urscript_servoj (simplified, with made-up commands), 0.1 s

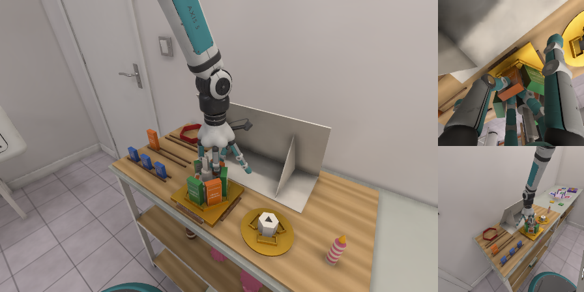R joints 24 50 106 -1 23 163, 512 -204 110, 1 -1 -100, -99 11 -1, 15, tips 0 -16 147, 95 -31 143, 9 13 147, -9 13 146, -100 -33 140. Torso joints 874. Base. Camera 107 -462 497, 71 44 -55, 52 -86 -2
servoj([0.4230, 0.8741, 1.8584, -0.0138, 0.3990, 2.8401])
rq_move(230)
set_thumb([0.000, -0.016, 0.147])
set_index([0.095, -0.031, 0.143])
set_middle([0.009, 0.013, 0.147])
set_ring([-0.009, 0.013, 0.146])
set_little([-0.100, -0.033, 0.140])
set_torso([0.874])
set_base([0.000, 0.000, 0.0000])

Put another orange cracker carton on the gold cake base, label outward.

servoj([0.4198, 0.8726, 1.8614, -0.0149, 0.3984, 2.8439])
rq_move(254)
set_thumb([0.000, -0.006, 0.141])
set_index([0.099, -0.032, 0.140])
set_middle([0.008, 0.004, 0.143])
set_ring([-0.009, 0.006, 0.144])
set_little([-0.099, -0.032, 0.141])
